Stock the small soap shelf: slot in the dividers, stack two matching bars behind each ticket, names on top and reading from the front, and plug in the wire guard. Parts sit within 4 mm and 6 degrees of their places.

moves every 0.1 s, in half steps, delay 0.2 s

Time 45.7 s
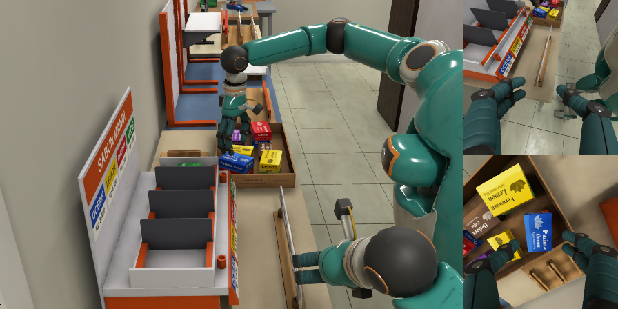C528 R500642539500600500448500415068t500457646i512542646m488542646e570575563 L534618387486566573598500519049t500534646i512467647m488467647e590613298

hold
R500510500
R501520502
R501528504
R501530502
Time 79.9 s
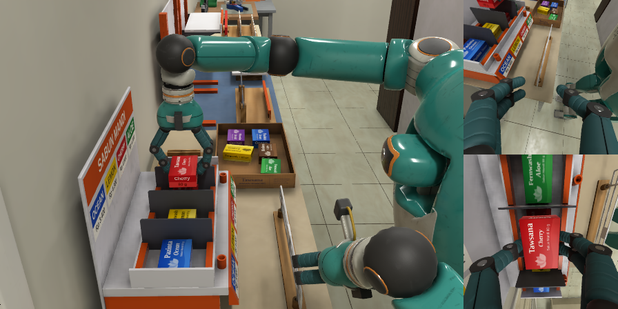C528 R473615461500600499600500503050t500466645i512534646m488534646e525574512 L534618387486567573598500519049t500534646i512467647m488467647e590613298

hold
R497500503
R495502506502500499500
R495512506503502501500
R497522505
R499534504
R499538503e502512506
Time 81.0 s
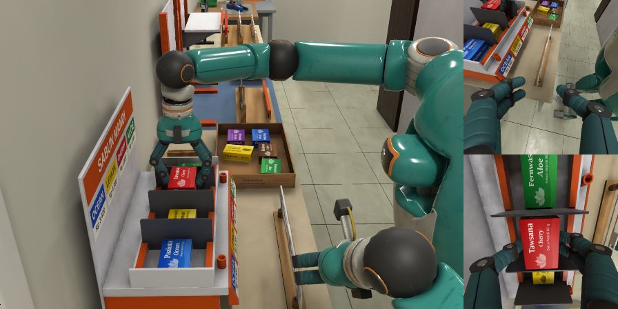C528 R472624462499600500600501502050t500466645i512534646m488534646e526578514 L534618387486567573598500519049t500534646i512467647m488467647e590613298

R500504500t500502500i500498500m500498500
R500498500t500499500i500501500m500501500
R500498500t500498500i500502500m500502500
Rt500497500i500504500m500504500
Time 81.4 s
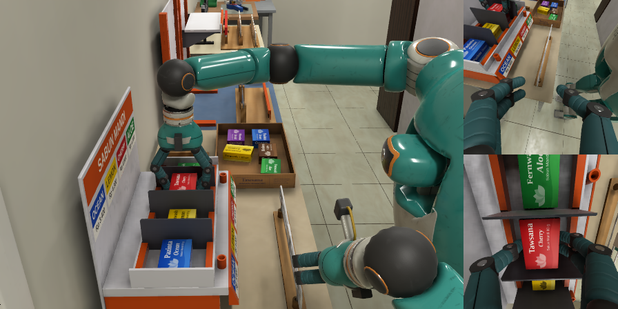C528 R472627462499600500600501502054t500464646i512535647m488535647e526579514 L534618387486567573598500519049t500534646i512467647m488467647e590613298

Rt500496500i500504500m500504500
Rt500491500i500508500m500508500
hold
Rt500495500
hold
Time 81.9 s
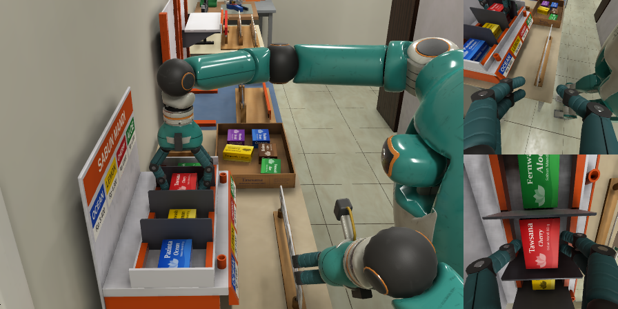C528 R472627462499600500600501502068t500457646i512542647m488542647e526579514 L534618387486567573598500519049t500534646i512467647m488467647e590613298

R503490501
R505470509
R513456521500502500500
R527454540
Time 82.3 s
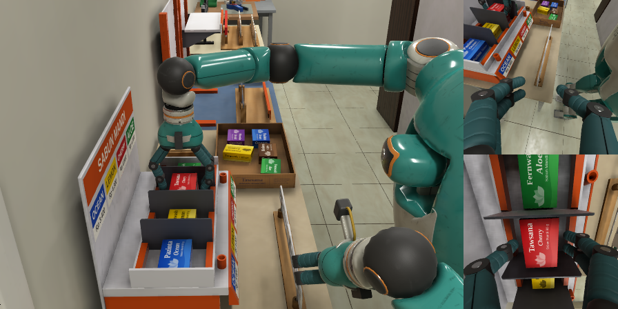C528 R472624463499600500600501502071t500455646i512544647m488543647e526577515 L534618387486567573598500519049t500534646i512467647m488467647e590613298

R541464563499502498500t500497500i500503500m500503500
R554480586499504498500
R564500597500504500500
R568516603500504500500
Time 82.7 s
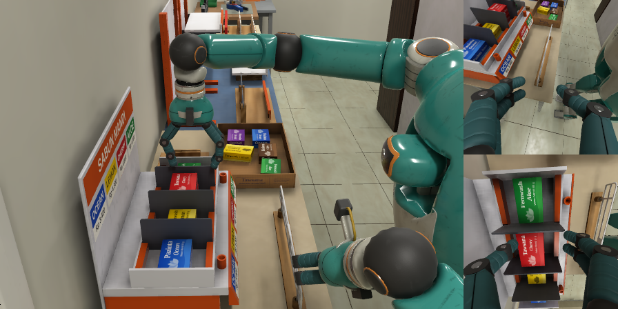C528 R480616476499600500600501500075t500453646i512545647m488545647e532575528 L534618387486566573598500519049t500534646i512467647m488467647e590613298

R568526603499504498500e580496595
R567532601499504498500
R564538599501506497500
R564548597
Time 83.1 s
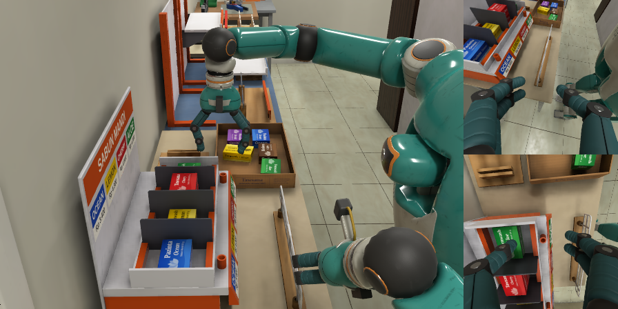C528 R495621498499600500600501497076t500453646i512546647m488546647e549574549 L534618387486566573598500519049t500534646i512467647m488467647e590613298

R561554596500504500500
R561560594500504500500
R560562590500504500500
R556560587500504500500
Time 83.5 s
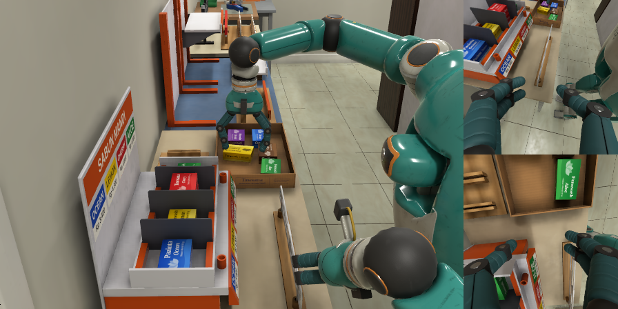C528 R509633519499600500600501493076t500453646i512546647m488546647e570571562 L534618387486566573598500519049t500534646i512467647m488467647e590613298

R550556581
R542546567500502500500
R532534549502504499500
R520522531
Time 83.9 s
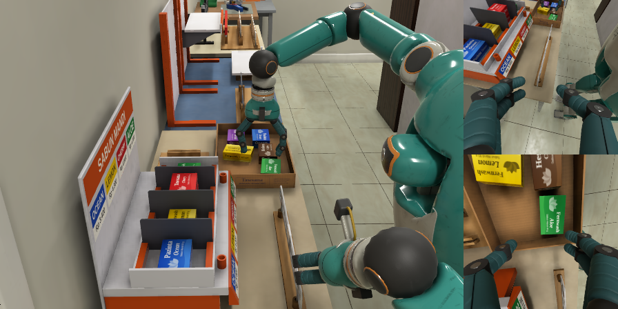C528 R519645536499600500600501491076t500452646i512546647m488546647e584565567 L534618387486566573598500519049t500534646i512467647m488467647e590613298

R512512517
hold
hold
hold
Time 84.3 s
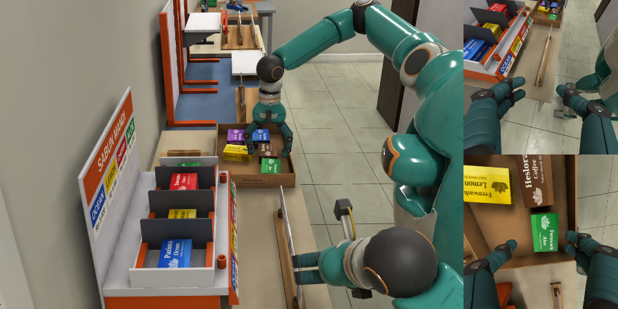C528 R522648541500600501599500490076t500452646i512546647m488546647e587563567 L534618387486567573598500519049t500534646i512467647m488467647e590613298

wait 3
R497510499497500499500t500492500i500508500m500508500
R493520498497498499500
R493528498
R496532499
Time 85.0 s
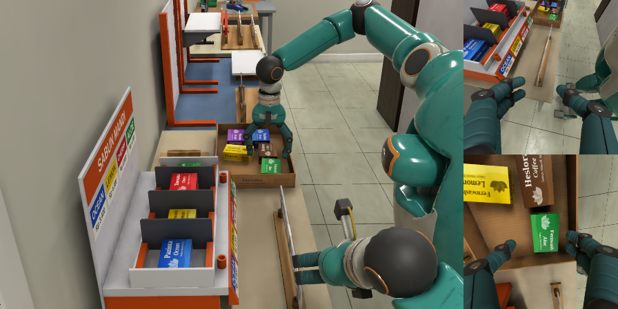C528 R522650540500600500600500491087t500447646i512552647m488551647e586565567 L534618387486567573598500519049t500534646i512467647m488467647e590613298

R500534500
R500532500t500509500i500496500m500496500
R500526500t500514500i500488500m500488500
R500520500i500488500m500488500
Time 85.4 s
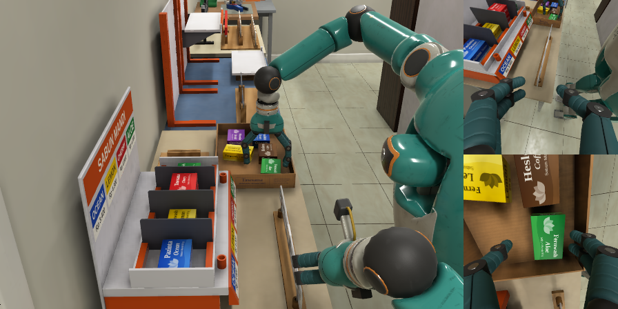C528 R521657540500600500600500491089t500446646i512553647m488553647e584569567 L534618387486567573598500519049t500534646i512467647m488467647e590613298

R500512500i500488500m500488500
R500506500i500488500m500488500
Rt500502500i500488500m500488500
Rt500505500i500490500m500490500
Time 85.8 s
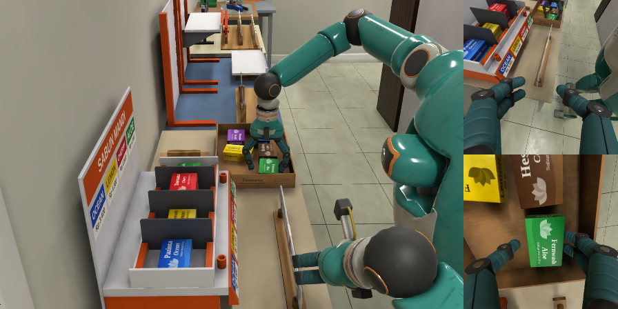C528 R521660540500600500600500491063t500458646i512539647m488539647e584571567 L534618387486567573598500519049t500534646i512467647m488467647e590613298

Rt500511500i500495500m500495500
Rt500501500i500499500m500499500
Rt500502499i500498499m500498499
Rt500505499i500494499m500494499
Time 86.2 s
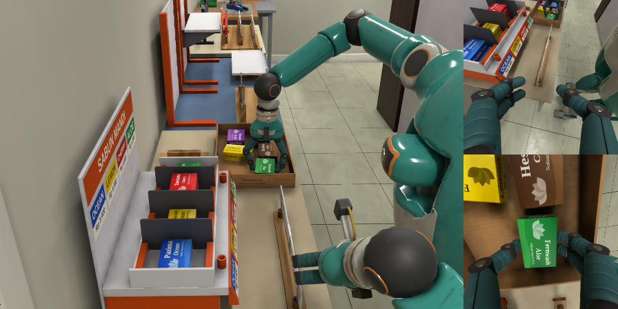C528 R521660540500600500600500491053t500462646i512532647m488532647e584571567 L534618387486567573598500519049t500534646i512467647m488467647e590613298

Rt500507499m500494499
Rt500509499i500492499m500492499
R500498500
R500484500t500509499
R497468499
R495450497500504500500
R494438494500512500500
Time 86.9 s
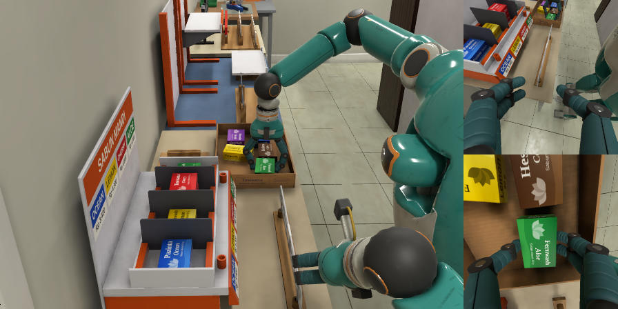C528 R521658540500600500600500491050t500462646i512530647m488530647e584569567 L534618387486567573598500519049t500534646i512467647m488467647e590613298

R485434484500526500500
R475436474500542500500e486486494
R463444461499560498500
R454450454499576498500
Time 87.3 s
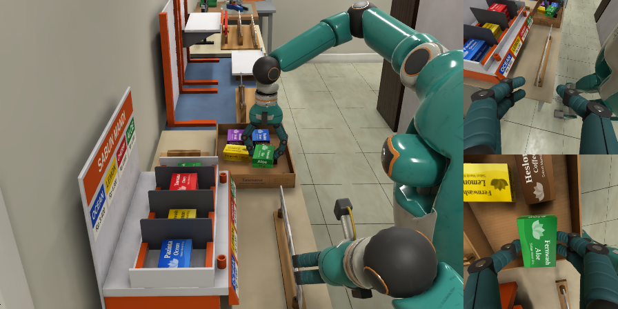C528 R519645538500600500597500477050t500462646i512530647m488530647e584565567 L534618387486567573598500519049t500534646i512467647m488467647e590613298

R452458448499584498500
R450456447502586499500
R450456447502588499500
R452458446502588499500
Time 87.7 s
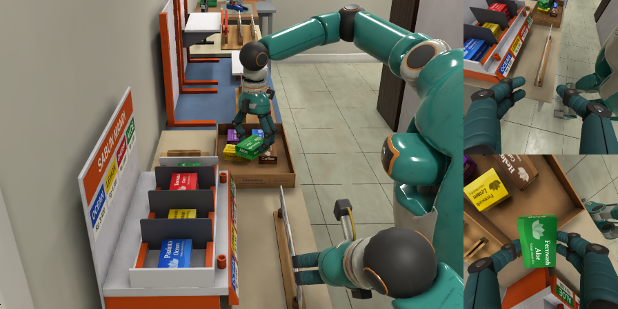C528 R509634528500600499570499428050t500462646i512530647m488530647e573569563 L534618387486567573598500519049t500534646i512467647m488467647e591613298

R450458447500588500500
R450458447500588500500
R450460447500588500500
R449464445502588499500e438496456
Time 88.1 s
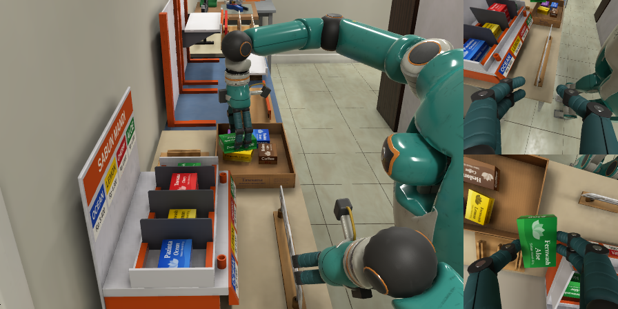C528 R499625516500600500512500401050t500462646i512530647m488530647e559573556 L534618387486567573598500519049t500534646i512467647m488467647e591613298

R452470446501588497500
R452472446500588500500
R450474447500588500500
R450478447500586500500
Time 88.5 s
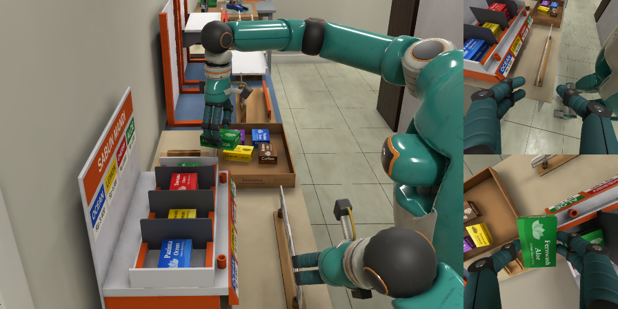C528 R488618504501600500449500414050t500462646i512530647m488530647e546572546 L534619387486567573598500519049t500534646i512467647m488467647e590613298

R452486448502584499500
R455492451502582499500
R462500457500570500500
R469504468501554502500
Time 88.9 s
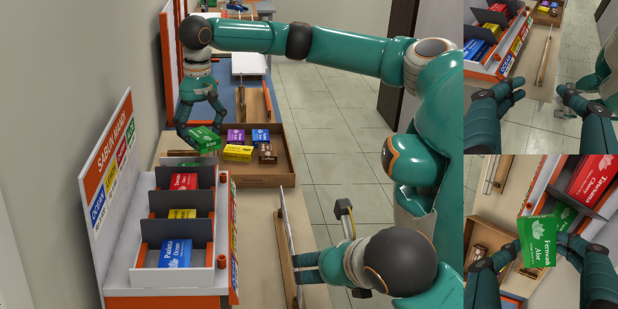C528 R478613493501600500408501462050t500462646i512530647m488530647e535572534 L534618387486567573598500519049t500534646i512467647m488467647e590613298

R480504477501536502500
R490504487500522500500
R494502495500510500500e496494495
R497500499
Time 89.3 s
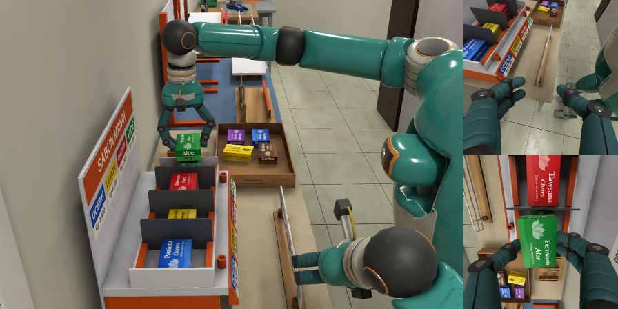C528 R472614486500600500400500497050t500462646i512530647m488530647e532573527 L534618387486567573598500519049t500534646i512467647m488467647e590613298

hold
R502500499500500500500
hold
hold
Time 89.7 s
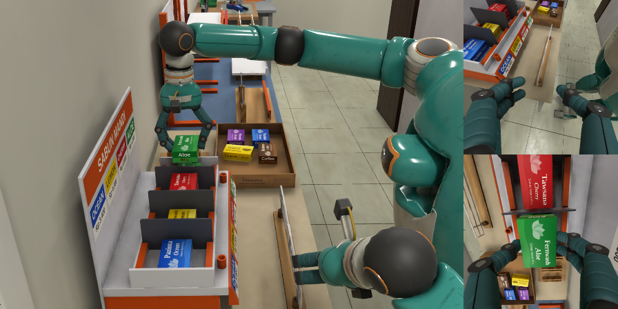C528 R471614486500600500400500500050t500462646i512530647m488530647e531572527 L534618387486567573598500519049t500534646i512467647m488467647e590613298

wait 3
R499506503501500502500
R499514503503500503500
R501526502
R500536500503498501500
R500542500
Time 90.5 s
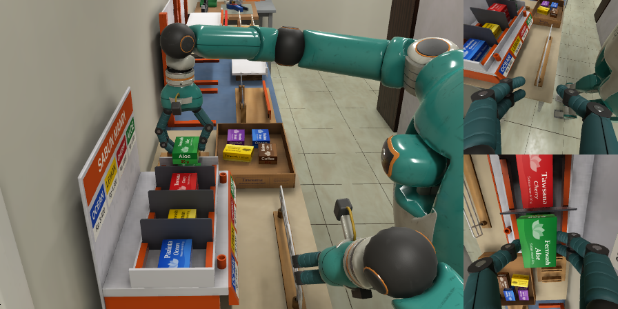C528 R471616486499600501400499500050t500462646i512530647m488530647e532573528 L534618387486567573598500519049t500534646i512467647m488467647e590613298

R500538500
R500528500
R500520500t500507499i500495499m500494499
R500506500t500502500i500498500m500498500
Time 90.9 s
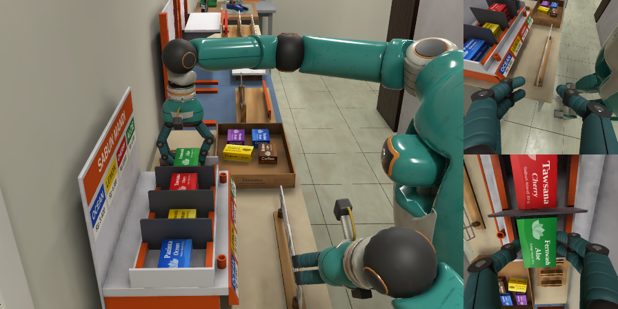C528 R471625486499600502400499499050t500462646i512530647m488530647e532577528 L534618387486567573598500519049t500534646i512467647m488467647e590613298

R500496500t500499500i500501500m500501500
Rt500498500i500502500m500502500
Rt500497500i500504500m500504500
Rt500496500i500504500m500504500
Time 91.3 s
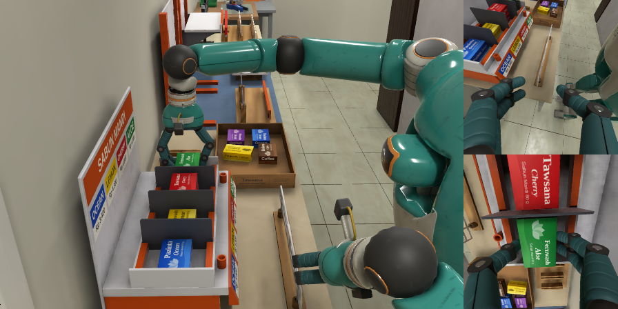C528 R471626486499600502400499499053t500461646i512531647m488531647e532578528 L534618387486567573598500519049t500534646i512467647m488467647e590613298

Rt500492500i500512500m500512500
Rt500495500i500510500
Rt500498500
hold
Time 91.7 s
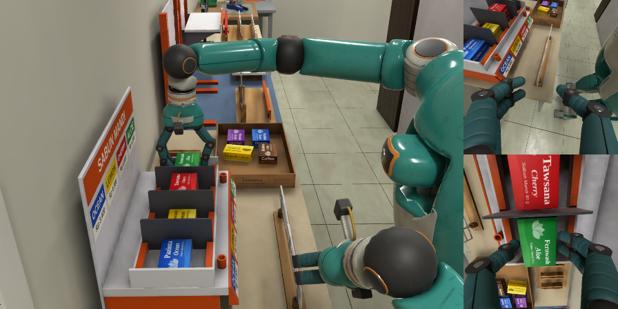C528 R471626486499600502400499499066t500455646i512539647m488539647e532578528 L534618387486567573598500519049t500534646i512467647m488467647e590613298

R501492504500498500500
R504476511500492500500
R510464526500480500500
R518466543500464500500
